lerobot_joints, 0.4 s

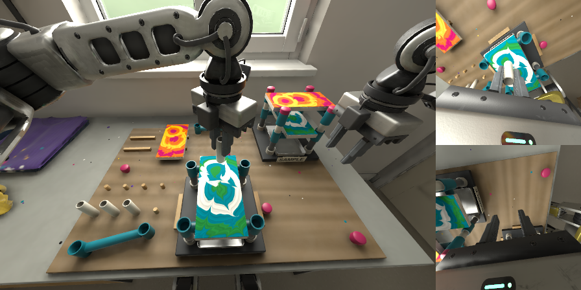R joints 97 74 -81 123 -80 102 -46, 344 -300 209, 0 0 -100, -99 -10 0, 42. L joints 100 12 -81 103 -78 99 -133, 347 -18 230, -1 0 -100, -72 -70 0, 20. Torso joints 366. Base. Head -2 45. Camera 121 -3 461, 71 -3 -71, -4 -100 0
{"right_j1.pos": 97.2, "right_j2.pos": 73.9, "right_j3.pos": -81.3, "right_j4.pos": 122.9, "right_j5.pos": -79.5, "right_j6.pos": 102.1, "right_j7.pos": -45.6, "right_grip.pos": 38, "left_j1.pos": 99.7, "left_j2.pos": 12.2, "left_j3.pos": -80.9, "left_j4.pos": 102.8, "left_j5.pos": -77.7, "left_j6.pos": 98.8, "left_j7.pos": -133.4, "left_grip.pos": 18, "t1.pos": 365.7, "forward.pos": 0.0, "left.pos": 0.0, "turn_left.pos": 0.0, "pan.pos": -2.1, "tilt.pos": 44.9}

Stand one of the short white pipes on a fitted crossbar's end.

{"right_j1.pos": 97.1, "right_j2.pos": 73.9, "right_j3.pos": -81.3, "right_j4.pos": 122.9, "right_j5.pos": -79.5, "right_j6.pos": 102.1, "right_j7.pos": -45.6, "right_grip.pos": 38, "left_j1.pos": 98.6, "left_j2.pos": -0.1, "left_j3.pos": -83.4, "left_j4.pos": 88.3, "left_j5.pos": -81.4, "left_j6.pos": 96.6, "left_j7.pos": -136.0, "left_grip.pos": 0, "t1.pos": 365.7, "forward.pos": -0.1, "left.pos": 0.0, "turn_left.pos": 0.0, "pan.pos": -2.2, "tilt.pos": 44.9}
